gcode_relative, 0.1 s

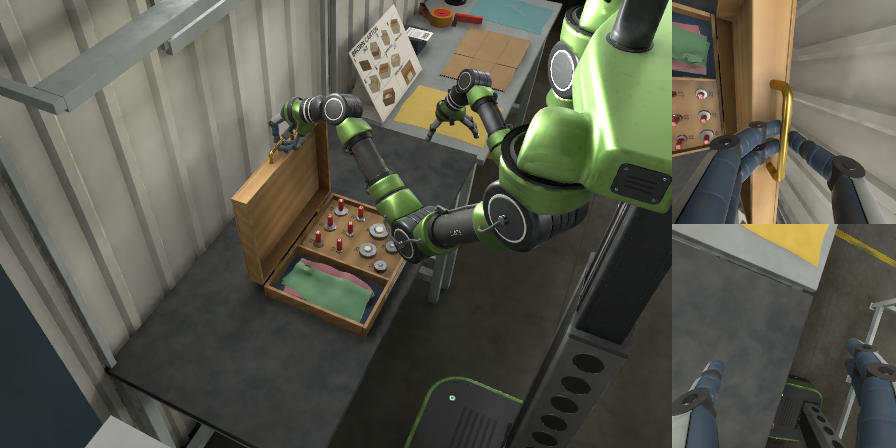R 415 -575 170, -8 -28 -96, -90 -39 19, 126, tips 0 -75 146, 12 74 146, -12 74 146. L 736 -74 387, 51 0 -86, 86 -1 51, 2, tips 0 10 145, 12 -9 147, -12 -9 147. Base. Camera 64 947 1357, 31 -62 -73, -89 -45 0

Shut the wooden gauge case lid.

T2 G91 G1 X-13.3 Y0.4 Z-0.3 A0.1 B-0.9 C0.0 S0.0
T2 M100 (thumb) 0.0 1.5 1.5
T2 M100 (index) 0.0 1.3 -0.7
T2 M100 (middle) 0.0 1.5 -0.6
